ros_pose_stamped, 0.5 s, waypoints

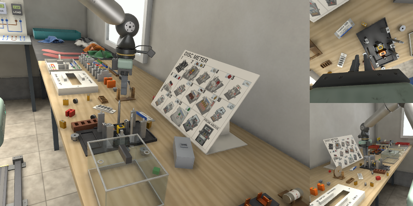R 530 -127 139, -1 0 -100, -39 -92 1, 13. Base. Camera 229 -834 414, 49 79 -38, 87 -49 10
pose: {position: {x: 0.5296, y: -0.1266, z: 0.1390}, orientation: {x: 0.980, y: -0.200, z: -0.002, w: 0.003}}
gripper: {position: 0.0134}
base: {forward: 0.0000, left: 0.0000, turn_left: 0.000}

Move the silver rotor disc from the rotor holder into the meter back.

pose: {position: {x: 0.5869, y: -0.0063, z: 0.1331}, orientation: {x: 0.877, y: -0.480, z: -0.002, w: -0.001}}
base: {forward: 0.0000, left: -0.0002, turn_left: 0.000}
